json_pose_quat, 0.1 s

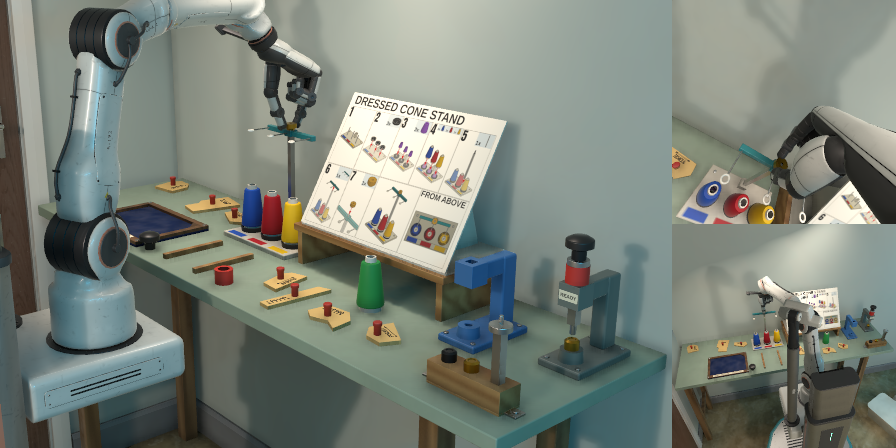R 653 194 1077, -1 0 -100, 100 -6 -1, 8, tips 22 46 176, 25 86 178, 9 64 90, -15 61 80, -31 60 72. Base. Camera -618 -1506 1490, 61 74 -30, 77 -64 0
{"arm": {"position": [0.653, 0.194, 1.077], "rotation": [0.001, -0.728, -0.685, 0.003], "gripper": 0.008, "thumb": [0.022, 0.046, 0.176], "index": [0.025, 0.086, 0.178], "middle": [0.009, 0.064, 0.090], "ring": [-0.015, 0.061, 0.080], "little": [-0.031, 0.060, 0.072]}, "base": [0.000, 0.000, 0.000]}

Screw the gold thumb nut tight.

{"arm": {"gripper": 0.000, "thumb": [0.032, 0.089, 0.158], "index": [0.030, 0.046, 0.159], "middle": [0.009, 0.064, 0.089], "little": [-0.031, 0.059, 0.073]}}
